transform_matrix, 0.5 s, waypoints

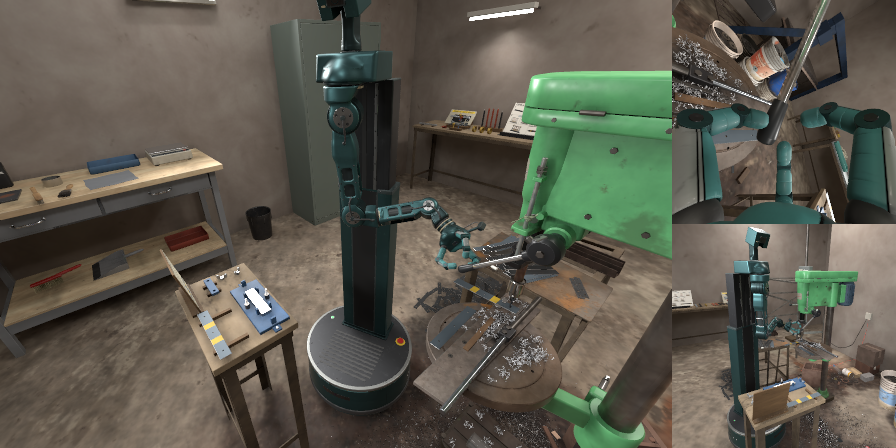R 165 422 955, 88 43 -21, 47 -74 48, 41, tips 0 -28 135, 25 15 136, -25 14 136. Base. Camera 981 446 1503, -77 -43 -47, -47 88 -4
matrix: -0.051 0.473 0.880 0.165 0.525 -0.737 0.426 0.422 0.850 0.484 -0.211 0.955; gripper: 0.041; thumb: 0.000 -0.028 0.135; index: 0.025 0.015 0.136; middle: -0.025 0.014 0.136
base: 0.000 0.000 0.000

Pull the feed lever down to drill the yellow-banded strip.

matrix: -0.064 0.471 0.880 0.148 0.536 -0.728 0.428 0.387 0.842 0.498 -0.206 1.061; gripper: 0.051; thumb: 0.000 -0.035 0.136; index: 0.028 0.016 0.136; middle: -0.030 0.017 0.137
